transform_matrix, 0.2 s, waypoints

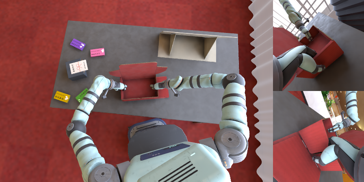R 427 -113 798, 32 9 -94, 10 99 13, 16, tips 12 28 103, 18 56 105, 3 56 105. L 461 119 827, 0 0 -100, 14 99 0, 15, tips 13 -26 104, 18 -54 106, 3 -54 106. Base. Camera 199 66 1886, 21 -4 -98, -27 -96 -2
right matrix: -0.942 0.101 0.319 0.427 0.137 0.986 0.091 -0.113 -0.305 0.129 -0.943 0.798; gripper: 0.016; thumb: 0.012 0.028 0.103; index: 0.018 0.056 0.105; middle: 0.003 0.056 0.105
left matrix: -0.990 0.141 -0.003 0.461 0.141 0.990 -0.003 0.119 0.002 -0.003 -1.000 0.827; gripper: 0.015; thumb: 0.013 -0.026 0.104; index: 0.018 -0.054 0.106; middle: 0.003 -0.054 0.106
base: 0.000 0.000 0.000

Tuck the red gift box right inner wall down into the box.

right matrix: -0.943 0.103 0.316 0.427 0.137 0.986 0.090 -0.116 -0.303 0.129 -0.944 0.793; gripper: 0.036; thumb: 0.014 0.006 0.106
left matrix: -0.990 0.140 -0.003 0.461 0.140 0.990 -0.001 0.119 0.003 -0.002 -1.000 0.827; gripper: 0.014; index: 0.018 -0.053 0.105; middle: 0.004 -0.053 0.105
